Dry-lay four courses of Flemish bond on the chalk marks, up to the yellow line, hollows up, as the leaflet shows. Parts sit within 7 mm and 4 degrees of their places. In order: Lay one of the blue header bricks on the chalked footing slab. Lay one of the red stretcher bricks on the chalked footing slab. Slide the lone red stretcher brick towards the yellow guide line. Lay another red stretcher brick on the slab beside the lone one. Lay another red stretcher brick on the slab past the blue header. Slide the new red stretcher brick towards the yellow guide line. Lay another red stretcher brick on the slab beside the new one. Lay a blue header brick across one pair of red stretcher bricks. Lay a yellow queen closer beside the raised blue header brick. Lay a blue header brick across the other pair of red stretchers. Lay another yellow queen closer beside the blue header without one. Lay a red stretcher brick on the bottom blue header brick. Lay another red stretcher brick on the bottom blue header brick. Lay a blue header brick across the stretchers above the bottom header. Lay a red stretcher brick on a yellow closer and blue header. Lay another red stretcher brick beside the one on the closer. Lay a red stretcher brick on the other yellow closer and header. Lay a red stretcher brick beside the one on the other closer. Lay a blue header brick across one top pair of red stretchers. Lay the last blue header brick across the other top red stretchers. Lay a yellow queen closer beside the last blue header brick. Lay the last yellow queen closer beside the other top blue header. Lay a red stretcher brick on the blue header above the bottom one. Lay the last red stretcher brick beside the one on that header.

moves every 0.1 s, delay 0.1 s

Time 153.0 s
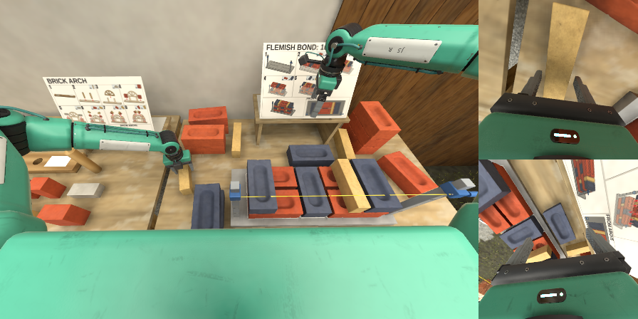C556 R573600378500600499529501596110e626527304 L431670349500600500597500523066e367560309 E499556

L500501499
hold
L499499499500500500460
L499499499500500500460
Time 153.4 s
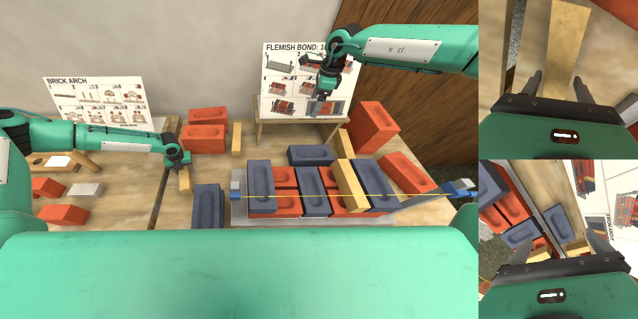C556 R573600378500600499529501596110e626527304 L431671349500600501597500523064e367561309 E499556

L500499500500500500460
L501499500500500500490
L501499499500500500490
L501499499500500500490
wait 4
L501490499
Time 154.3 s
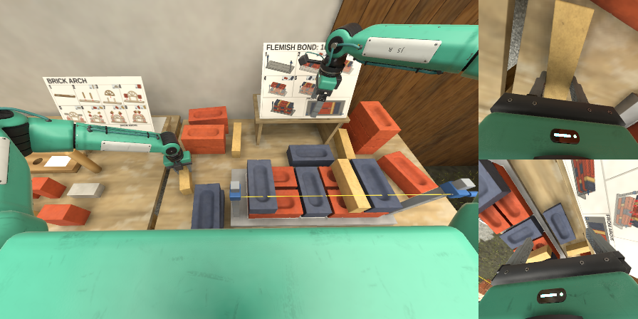C556 R573600378500600499529501596110e626527304 L430671349499600500597501523046e367561309 E499556

L501479499
L503462497501501500500
L505447492501503500500
Re498501502 L507439490501505500500e490471491
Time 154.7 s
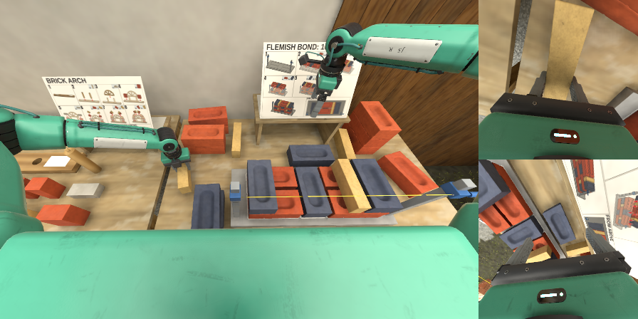C556 R573600377500600499529501596110e627526303 L431658347499600500598501522046e364555306 E499556

L510440490500505500500e494470493
L516444490500505500500e499473497
L524448491500505500500e505476503
L536456491500505500500e516482514
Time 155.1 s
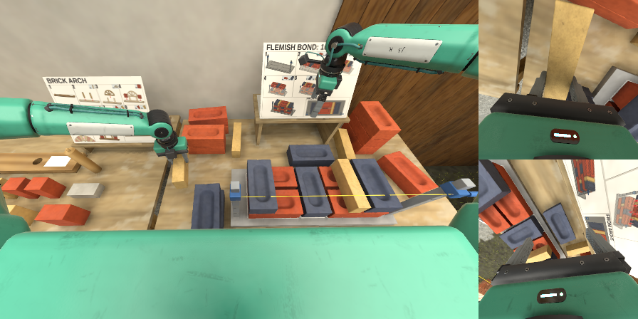C556 R573600377500600499529501596110e627526303 L437636343499600500599501514046e363543304 E499556

L546466491500504500500e527485524
L553476492501503500500e536488530
L556482492501502499500e540492531
L556486492500502499500e542496530
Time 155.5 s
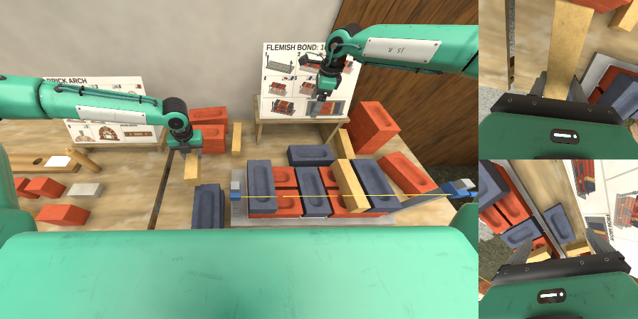C556 R573600377500600499529501596110e626526303 L458627340499600501599501510046e375538315 E499556

L555489492500502500500e547497530
L555491492500502500500e550498528
L555491493e550500525
L555491492500501499500e549500521
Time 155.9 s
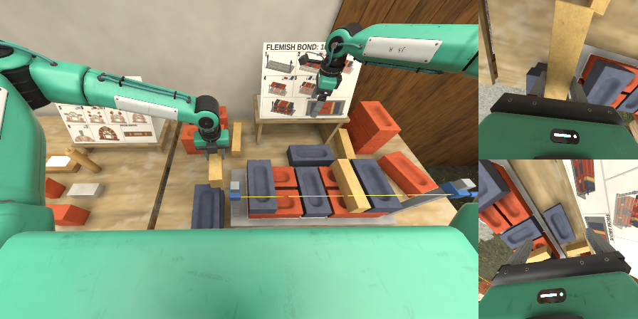C556 R573600377500600499529501596110e626526303 L478625337499600500600501508046e390538324 E499556

L555492492501502499500e553501519
L555493491501502500500e553501516
L554493490e553503513
L554494487500502500500e552505510
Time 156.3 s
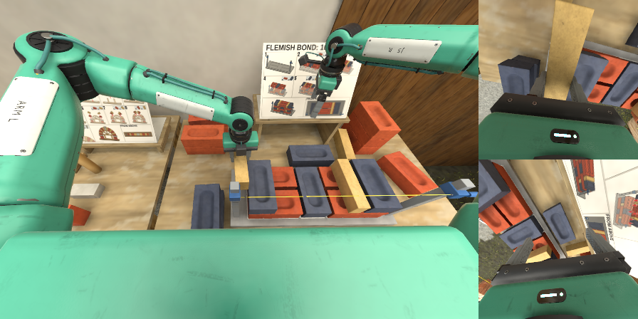C556 R573600377500600499529501596110e626526303 L501623333499600500600501506046e412538331 E499556

L554493486e552504507
L553494485500502499500e551504504
L552496484500502499500e551505501
L547498484501502499500e549504498
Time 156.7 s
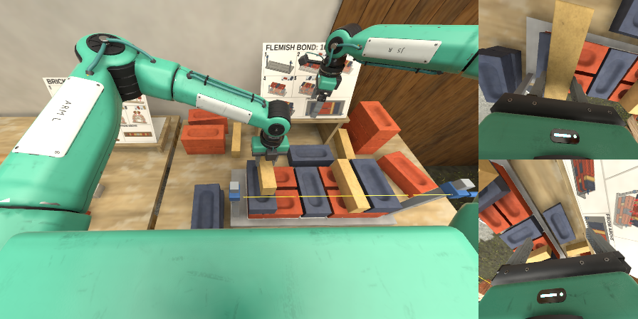C556 R573600377500600499529501596110e626527303 L524623327499600500600501503046e434540334 E499556

L540501485501502500500e541507497
L530502489e531508497
L520502493500501499500e523506497
L511501496500501499500e513504498
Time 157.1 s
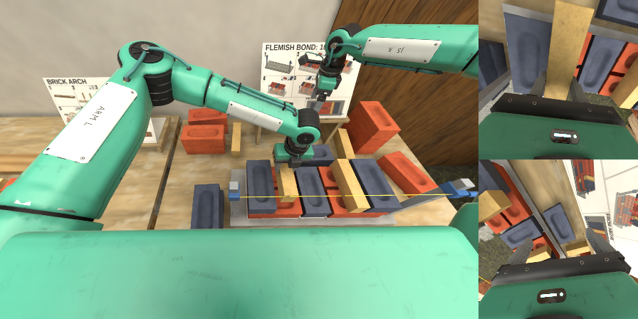C556 R572600377500600499529501596110e625526303 L541625322499600500600501501046e453543332 E499556

L507499497e510502498
L503497497
hold
hold
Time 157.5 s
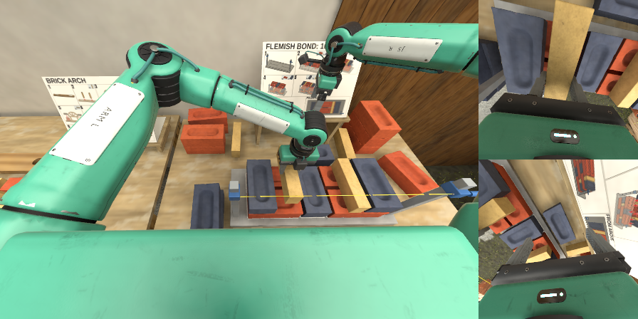C556 R572599377500600499529501596110e625526303 L543626321500600500600500500046e455543332 E499556

hold
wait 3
L498496499
hold
hold
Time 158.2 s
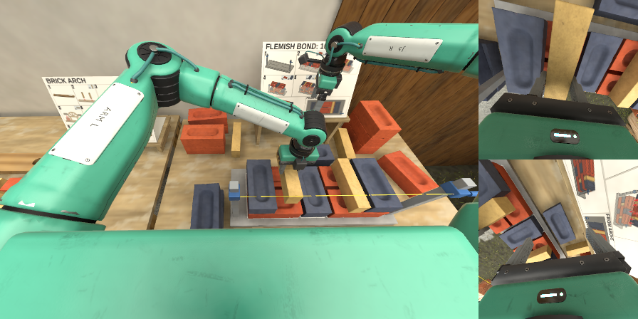C556 R572600377500600499529501596110e625526303 L543626321500600500600500500046e455543332 E499556

hold
L499504498
L498514497e505508500
L498526493e507516500
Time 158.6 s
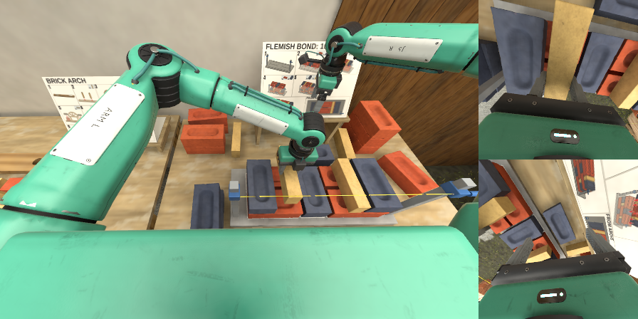C556 R572600377500600499529501596110e626526303 L543630321500600500600500500046e456545332 E499556

Re498498503 L499532491e508520499
L497532490e506519500
L494524494
L494515496
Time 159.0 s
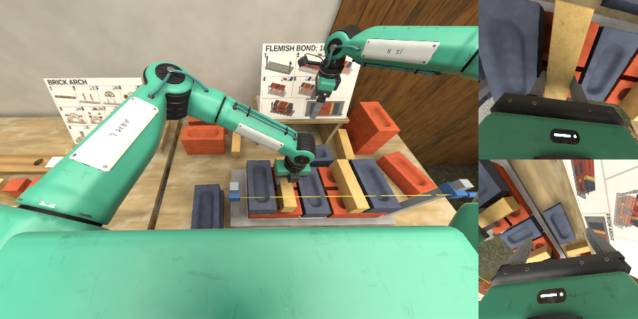C556 R572601377500600499529501596110e625527303 L542644319500600500600500501046e458552332 E499556

L496511498501500500510
L497505499501500500503
L498501499500500500500
hold
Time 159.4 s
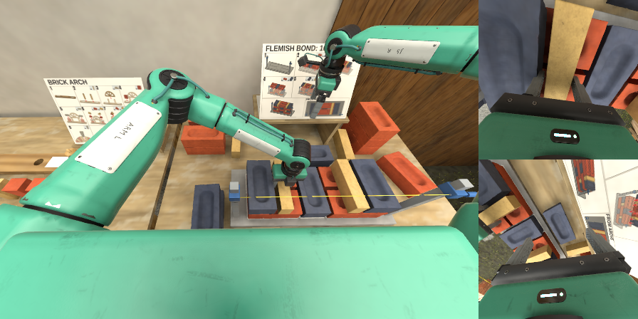C556 R572601378500600499529501596110e625527304 L541648319500600501600500500055e458555332 E499556

hold
hold
hold
hold
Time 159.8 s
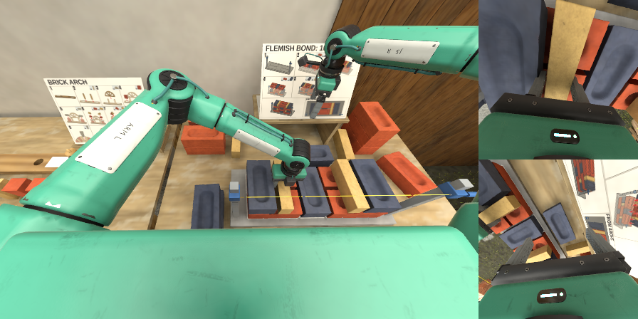C556 R572601378500600499529501596110e626527304 L541649318500600500600500501049e458556332 E499556

hold
L499482499
R497499499 L497466500
R490499499500499500500 L489460506500496500500e484474503
R480499500 L478465512500492500540
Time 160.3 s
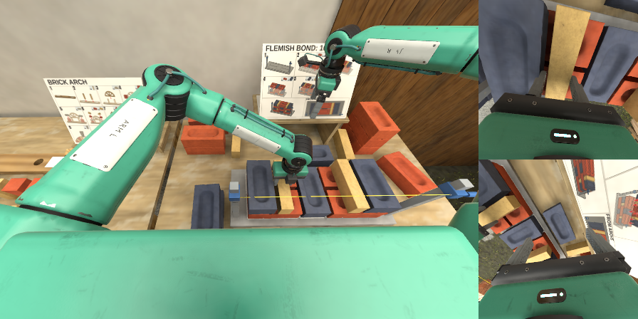C556 R572601378500600499529501596110e625527304 L540642319500600501600500501049e456552332 E499556

R469500502500498500500 L465473520500487500540
R462502503500497500500 L457483524500484500540
R458502502500496500500 L453490528500482500533
R458501502501496500500 L452495528500482500500e454494500
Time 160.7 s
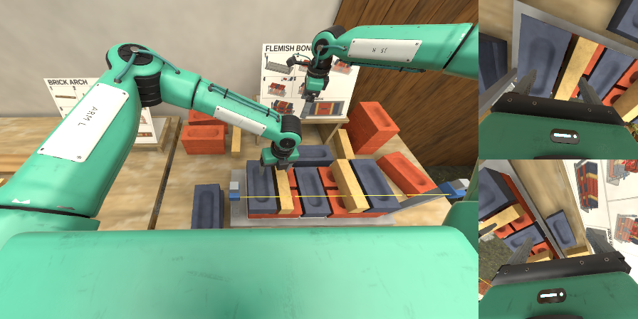C556 R559602379500600499525501597110e617527311 L526630328500600501598500521105e437543335 E499556

R458502501501496500500 L452499527500482500500e455496498
R458502501500497500500 L452500527500482500500e458498496
R458503502500497500500 L453501528500482500500e459499494
R458503503500496501500 L453501529500482500500e460498492
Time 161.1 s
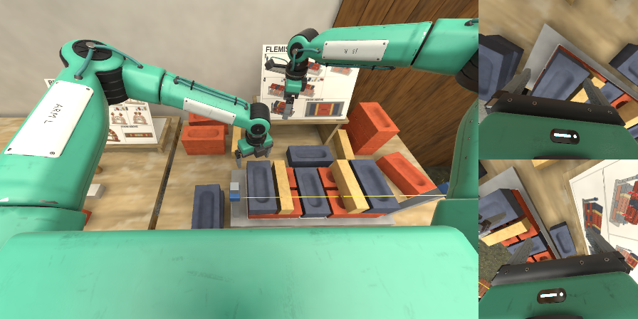C556 R542604381500600499521501598110e606527319 L507630340500600501589499545109e418542333 E499556

R458504502500496501500 L453501528500483500500
R458505502501497500500e465504516 L452501528500482501500
R459507503501497500500e464503515 L452501528500482501500
R460511504500496500500 L452501529500482500500
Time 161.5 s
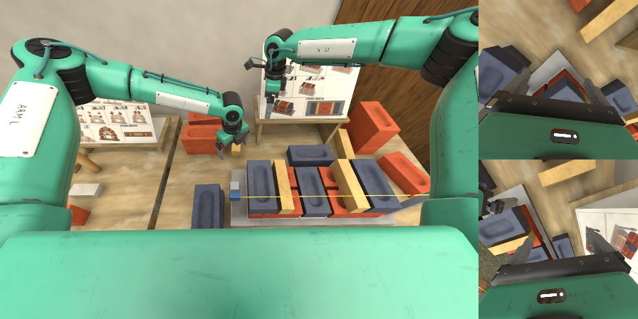C556 R527605382500600499516501599110e596527323 L490630351500600500577500564109e406541330 E499556

R463516505500496500500 L453501529500482500500
R466519507501497500500 L454502529500482500500
R467522507501497500500 L454502529500482501500e478503490
R467524508500497501500 L454501529500482501500e482501491
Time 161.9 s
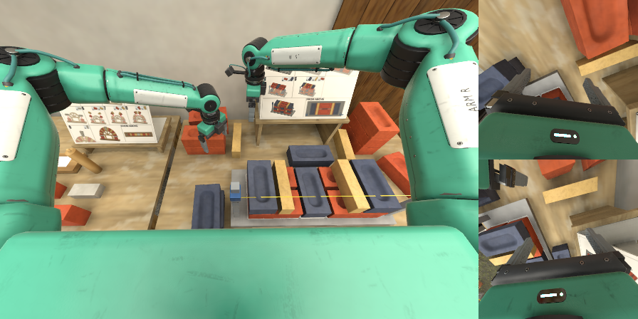C556 R512612385500600499511501599110e582532329 L470631364500600500557500582109e393542326 E499556

R467526508500497501500 L455500529500482500500e483503491
R467527509501497500500 L456501530500481500500e485507492
R465527509501497500500 L456502531501481501500e490508495
R463527508501497500500 L459502531501482501500e495508498
